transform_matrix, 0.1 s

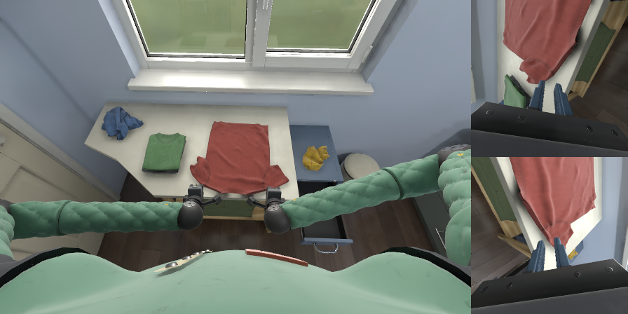R 451 -140 848, 70 -3 -71, 71 -5 71, 19. L 462 144 848, 70 -1 -71, -71 -1 -70, 19. Base. Head 0 57. Camera 130 1 1634, 53 0 -85, 0 -100 0
right matrix: 0.062 0.707 0.705 0.451 0.998 -0.053 -0.034 -0.140 0.013 0.705 -0.709 0.848; gripper: 0.019
left matrix: 0.000 -0.709 0.705 0.462 -1.000 -0.008 -0.008 0.144 0.012 -0.705 -0.709 0.848; gripper: 0.019
base: 0.000 0.000 0.000
head: -0.002 1.001

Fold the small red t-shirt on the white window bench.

right matrix: 0.161 0.762 0.628 0.455 0.985 -0.159 -0.060 -0.141 0.054 0.628 -0.776 0.863; gripper: 0.021
left matrix: 0.099 -0.769 0.632 0.465 -0.994 -0.108 0.023 0.146 0.050 -0.630 -0.775 0.863
head: 0.000 1.000
